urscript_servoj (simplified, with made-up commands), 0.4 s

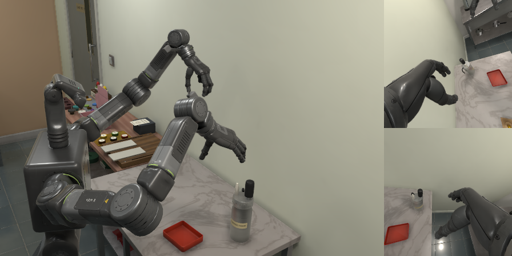R joints 116 47 -75 92 -91 87 -123, 498 -185 493, 4 30 -95, 100 -5 3, 96, tips 15 -12 123, 21 106 124, 4 106 125, -13 107 122, -28 104 102. L joints 115 31 -53 56 91 -108 -10, 503 225 574, 0 1 -100, -71 71 1, 62, tips 15 -8 124, 24 -84 126, 6 -85 125, -10 -40 66, -21 -39 60. Torso joints 374. Base. Camera 203 -1186 1021, 18 90 -39, 98 -19 2
right: servoj([2.0289, 0.8153, -1.3045, 1.6122, -1.5829, 1.5099, -2.1459])
right: rq_move(0)
right: set_thumb([0.015, -0.012, 0.123])
right: set_index([0.021, 0.106, 0.124])
right: set_middle([0.004, 0.106, 0.125])
right: set_ring([-0.013, 0.107, 0.122])
right: set_little([-0.028, 0.104, 0.102])
left: servoj([2.0136, 0.5389, -0.9209, 0.9849, 1.5838, -1.8768, -0.1789])
left: rq_move(92)
left: set_thumb([0.015, -0.008, 0.124])
left: set_index([0.024, -0.084, 0.126])
left: set_middle([0.006, -0.085, 0.125])
left: set_ring([-0.010, -0.040, 0.066])
left: set_little([-0.021, -0.039, 0.060])
set_torso([0.374])
set_base([0.000, 0.000, 0.0000])

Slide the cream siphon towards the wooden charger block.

right: servoj([1.7583, 0.9261, -1.3157, 1.7711, -1.6890, 1.1267, -1.9468])
left: servoj([1.9187, 0.5798, -1.0316, 0.9446, 1.9830, -1.9356, -0.7799])
left: rq_move(112)
left: set_thumb([0.015, -0.011, 0.124])
left: set_index([0.024, -0.082, 0.126])
left: set_middle([0.006, -0.082, 0.125])
left: set_ring([-0.010, -0.041, 0.066])
left: set_little([-0.021, -0.040, 0.060])
set_torso([0.375])
set_base([0.000, 0.000, -0.0001])
